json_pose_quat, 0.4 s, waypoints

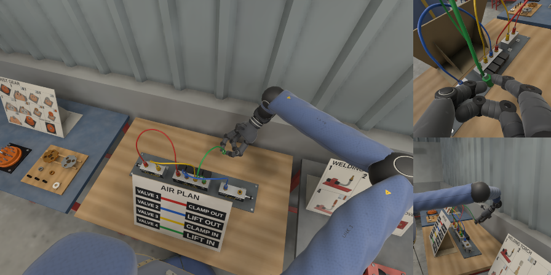R 676 -63 204, -57 43 -70, 74 64 -20, 0, tips 0 -1 169, 15 27 177, -15 -25 119. Base. Camera 195 -134 1063, 52 19 -84, 33 -94 -1
{"arm": {"position": [0.676, -0.063, 0.204], "rotation": [0.380, -0.418, -0.822, -0.071], "gripper": 0.000, "thumb": [0.000, -0.001, 0.169], "index": [0.015, 0.027, 0.177], "middle": [-0.015, -0.025, 0.119]}, "base": [0.000, 0.000, 0.000]}

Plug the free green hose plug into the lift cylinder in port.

{"arm": {"position": [0.602, -0.149, 0.180], "rotation": [0.459, -0.494, -0.738, -0.028], "gripper": 0.001, "thumb": [0.000, 0.016, 0.156], "index": [0.015, 0.003, 0.169]}}
